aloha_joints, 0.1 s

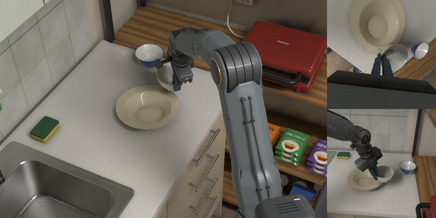R joints 44 25 97 0 39 90, 532 -478 114, 23 -23 -95, 67 -67 32, 7. Torso joints 628. Camera -141 791 1389, 36 -62 -69, -88 -46 -4
[0.774, 0.442, 1.689, -0.003, 0.682, 1.579, 0.05, 0.628]

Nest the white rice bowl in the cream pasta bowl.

[0.707, 0.398, 1.752, 0.016, 0.660, 1.540, 0.00, 0.628]
